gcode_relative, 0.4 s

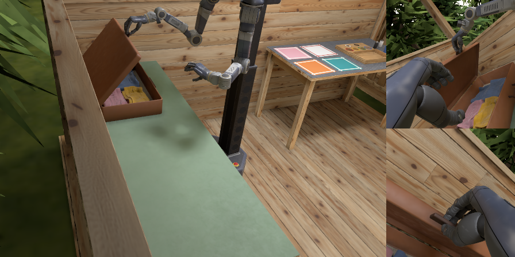R 627 -259 427, 56 -4 -83, 82 -7 56, 3, tips 16 37 124, 21 56 125, 4 56 125, -12 56 121, -28 53 109. L 409 196 323, 32 -70 -64, -27 58 -77, 55, tips 15 -12 124, 21 -82 125, 4 -82 125, -12 -82 121, -27 -81 111. Base. Camera 1278 1702 1165, -43 -70 -58, -88 47 9

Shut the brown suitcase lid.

T1 G91 G1 X-3.7 Y2.4 Z-1.1 A-0.2 B-0.5 C0.3 S0.0
T2 G91 G1 X0.5 Y-0.2 Z-0.1 A0.0 B0.0 C0.0 S55.6
